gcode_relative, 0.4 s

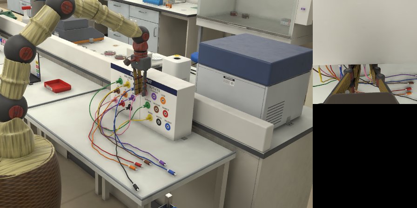R 661 -35 194, 5 0 -100, 2 -100 0, 25. Base. Camera -499 -1369 889, 63 67 -39, 74 -67 4

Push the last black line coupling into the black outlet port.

G91 G1 X-19.3 Y-13.6 Z31.2 A0.2 B-0.3 C-1.5 S25.3
